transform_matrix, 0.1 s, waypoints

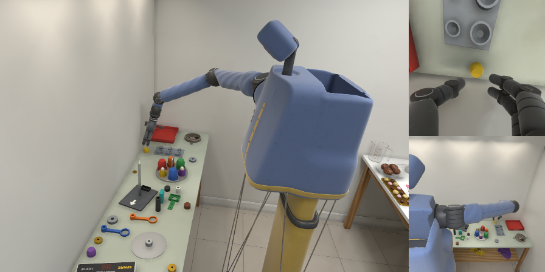R 769 -793 869, 25 7 -97, -1 100 7, 49, tips 0 -36 176, 15 35 178, -15 35 178. Base. Camera 407 1218 1979, -3 -89 -46, -100 -1 8
matrix: -0.968 -0.011 0.251 0.769 0.005 0.998 0.066 -0.793 -0.251 0.065 -0.966 0.869; gripper: 0.049; thumb: 0.000 -0.036 0.176; index: 0.015 0.035 0.178; middle: -0.015 0.035 0.178
base: 0.000 0.000 0.000

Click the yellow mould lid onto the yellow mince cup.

matrix: -0.968 -0.013 0.249 0.770 0.004 0.998 0.064 -0.793 -0.249 0.063 -0.966 0.835; gripper: 0.048; index: 0.015 0.035 0.177; middle: -0.015 0.034 0.178
base: 0.000 0.001 0.000
